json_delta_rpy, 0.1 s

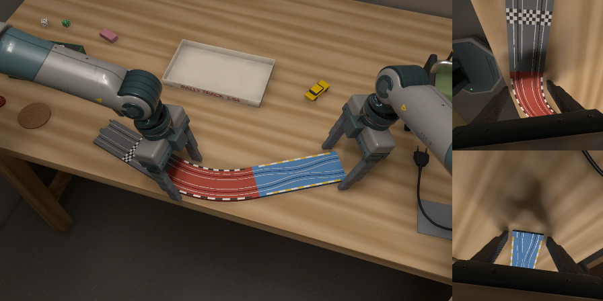R 689 -154 15, -16 21 -97, -80 -59 0, 96. L 525 140 16, 1 -25 -97, 100 4 0, 96. Camera 150 -140 847, 48 23 -85, 41 -91 -1

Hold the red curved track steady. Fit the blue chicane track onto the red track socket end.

{"right": {"position": {"x": 0.2, "y": 0.2, "z": 0.9}}, "left": {"position": {"x": 0.1, "y": 0.2, "z": 1.0}}}
